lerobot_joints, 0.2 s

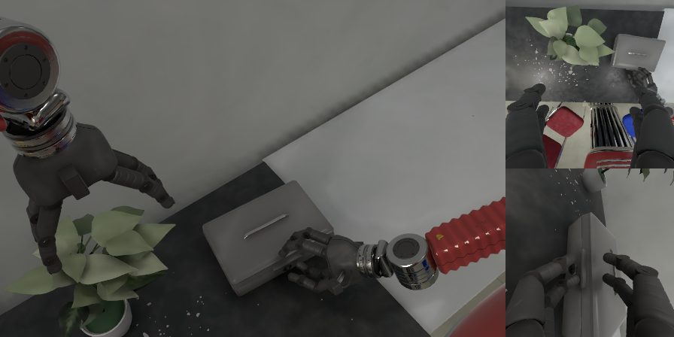R joints 39 54 -86 116 -28 -30 108, 463 -111 84, 71 54 -45, 57 -6 82, 40, tips 18 -28 147, 18 28 147, -18 28 147, -18 -25 145. L joints 114 34 -92 96 -71 99 -27, 491 144 445, 0 0 -100, 0 -100 0, 126, tips 18 74 147, 18 -74 147, -18 -74 147, -18 74 147. Torso joints 484. Camera 136 110 860, 57 -29 -77, -55 -83 -10
{"right_j1.pos": 38.7, "right_j2.pos": 54.1, "right_j3.pos": -86.1, "right_j4.pos": 115.6, "right_j5.pos": -28.5, "right_j6.pos": -29.7, "right_j7.pos": 107.6, "right_grip.pos": 32, "right_thumb_x.pos": 18.4, "right_thumb_y.pos": -28.2, "right_thumb_z.pos": 146.8, "right_index_x.pos": 18.4, "right_index_y.pos": 27.9, "right_index_z.pos": 146.5, "right_middle_x.pos": -18.4, "right_middle_y.pos": 28.0, "right_middle_z.pos": 147.2, "right_ring_x.pos": -18.4, "right_ring_y.pos": -24.6, "right_ring_z.pos": 145.2, "left_j1.pos": 113.6, "left_j2.pos": 34.3, "left_j3.pos": -91.5, "left_j4.pos": 95.8, "left_j5.pos": -71.0, "left_j6.pos": 98.7, "left_j7.pos": -27.3, "left_grip.pos": 100, "left_thumb_x.pos": 18.4, "left_thumb_y.pos": 74.0, "left_thumb_z.pos": 146.6, "left_index_x.pos": 18.4, "left_index_y.pos": -74.0, "left_index_z.pos": 146.6, "left_middle_x.pos": -18.4, "left_middle_y.pos": -74.0, "left_middle_z.pos": 146.6, "left_ring_x.pos": -18.4, "left_ring_y.pos": 74.1, "left_ring_z.pos": 146.5, "t1.pos": 483.7}

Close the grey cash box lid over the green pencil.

{"right_j1.pos": 37.0, "right_j2.pos": 53.5, "right_j3.pos": -85.3, "right_j4.pos": 114.4, "right_j5.pos": -30.3, "right_j6.pos": -29.2, "right_j7.pos": 108.4, "right_grip.pos": 32, "right_thumb_x.pos": 18.4, "right_thumb_y.pos": -28.6, "right_thumb_z.pos": 147.0, "right_index_x.pos": 18.4, "right_index_y.pos": 27.9, "right_index_z.pos": 147.1, "right_middle_x.pos": -18.4, "right_middle_y.pos": 27.8, "right_middle_z.pos": 147.2, "right_ring_x.pos": -18.4, "right_ring_y.pos": -27.6, "right_ring_z.pos": 146.2, "left_j1.pos": 113.6, "left_j2.pos": 34.3, "left_j3.pos": -91.5, "left_j4.pos": 95.8, "left_j5.pos": -71.0, "left_j6.pos": 98.7, "left_j7.pos": -27.3, "left_grip.pos": 100, "left_thumb_x.pos": 18.4, "left_thumb_y.pos": 74.0, "left_thumb_z.pos": 146.6, "left_index_x.pos": 18.4, "left_index_y.pos": -74.0, "left_index_z.pos": 146.6, "left_middle_x.pos": -18.4, "left_middle_y.pos": -74.0, "left_middle_z.pos": 146.6, "left_ring_x.pos": -18.4, "left_ring_y.pos": 74.1, "left_ring_z.pos": 146.5, "t1.pos": 483.6}
